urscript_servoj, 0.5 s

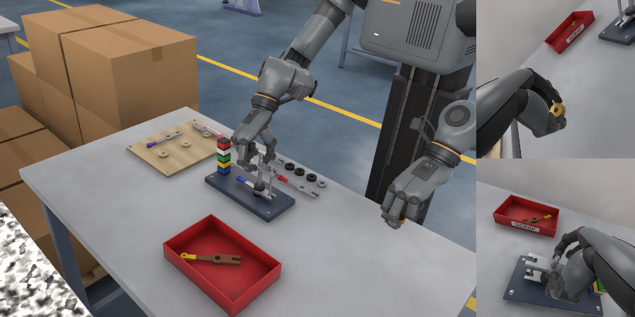R joints 29 18 -38 99 15 -75 62, 605 -11 90, -3 32 -95, 99 -10 -7, 10, tips 18 27 108, 25 63 109, 6 45 63, -14 43 56. L joints 78 95 -122 131 9 -36 99, 475 279 76, 1 0 -100, -100 4 -1, 21, tips 17 -27 123, 25 -65 125, 6 -64 124, -14 -42 56. Torso joints 691. Base. Camera 1130 561 619, -53 -65 -55, -78 62 2
servoj([0.4979, 0.3189, -0.6652, 1.7284, 0.2566, -1.3090, 1.0865]) # right
rq_move(227) # right
set_thumb([0.018, 0.027, 0.108]) # right
set_index([0.025, 0.063, 0.109]) # right
set_middle([0.006, 0.045, 0.063]) # right
set_ring([-0.014, 0.043, 0.056]) # right
servoj([1.3568, 1.6613, -2.1277, 2.2867, 0.1619, -0.6215, 1.7348]) # left
rq_move(199) # left
set_thumb([0.017, -0.027, 0.123]) # left
set_index([0.025, -0.065, 0.125]) # left
set_middle([0.006, -0.064, 0.124]) # left
set_ring([-0.014, -0.042, 0.056]) # left
set_torso([0.691])
set_base([0.000, 0.000, 0.0000])

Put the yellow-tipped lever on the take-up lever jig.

servoj([0.4570, 0.3120, -0.7003, 1.6490, 0.2201, -1.1973, 1.0927]) # right
rq_move(255) # right
set_thumb([0.019, 0.032, 0.106]) # right
set_index([0.025, 0.058, 0.106]) # right
set_ring([-0.013, 0.043, 0.056]) # right
servoj([1.3576, 1.6615, -2.1278, 2.2878, 0.1627, -0.6228, 1.7340]) # left
rq_move(238) # left
set_thumb([0.018, -0.042, 0.119]) # left
set_index([0.025, -0.057, 0.123]) # left
set_middle([0.005, -0.055, 0.121]) # left
set_ring([-0.013, -0.042, 0.056]) # left
set_base([0.000, 0.000, -0.0002])
